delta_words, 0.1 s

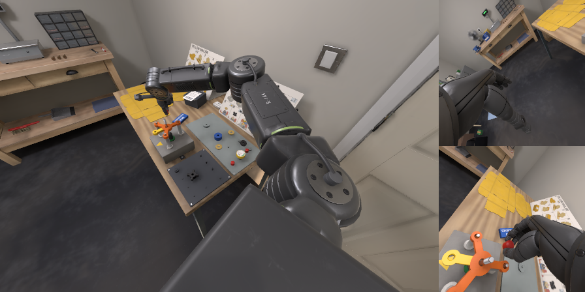R -245 399 564, 0 100 0, -30 0 95, 12, tips 12 26 104, 21 50 105, 5 51 105, -9 36 47, -18 35 42. L -468 252 71, 0 100 0, 74 0 -67, 81, tips 13 10 103, 18 -89 104, 3 -90 105, -11 -90 102, -24 -88 86. Base. Head -48 49. Camera 594, 0 75 66, 100 0 0

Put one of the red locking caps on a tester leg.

R left 49 up 4 near 13 tipaway 0 close 12t501511497i499494498m500496498r500500500l501499501 L right 0 tipaway 0 B500500500 E500500
